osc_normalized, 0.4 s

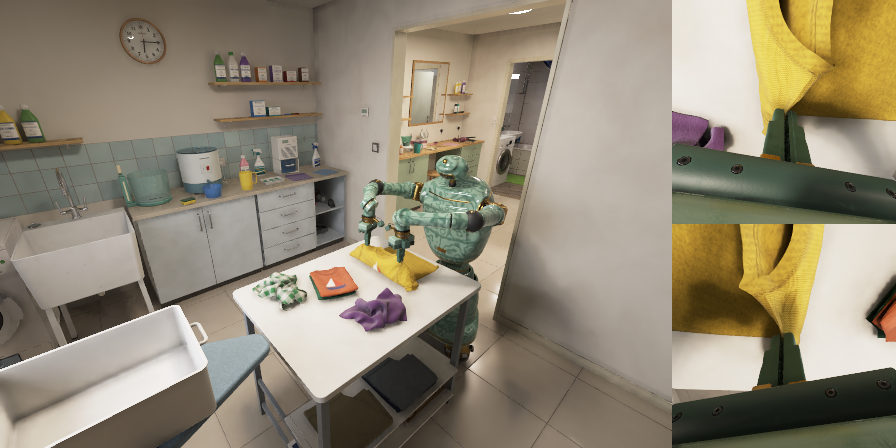R 642 -119 917, 1 -1 -100, 95 31 1, 2. L 634 99 914, 1 1 -100, -98 21 0, 2. Base. Camera 1607 931 1637, -54 -74 -40, -80 60 -2

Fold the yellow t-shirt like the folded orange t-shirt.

[-0.149, 0.007, 0.282, 0.007, 0.004, -0.233, 0.96, -0.150, 0.012, 0.284, -0.001, -0.009, 0.171, 0.96, 0.000, 0.000, 0.000]
